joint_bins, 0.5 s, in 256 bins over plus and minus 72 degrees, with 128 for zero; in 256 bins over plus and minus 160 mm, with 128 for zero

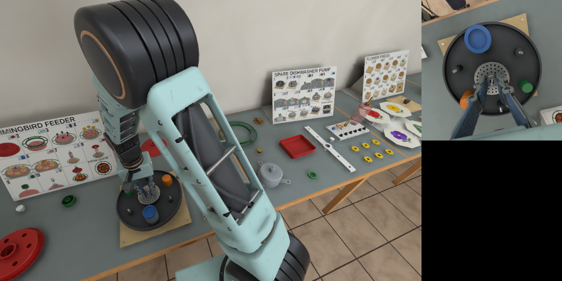R joints -33 31 -2 115 2 35 29, 401 228 106, -1 0 -100, -2 100 0, 21. Torso joints 439. Base. Camera -3 110 727, 67 -22 -71, -31 -95 0

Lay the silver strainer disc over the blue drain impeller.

128 128 128 128 128 128 128 58 128 128 128 128
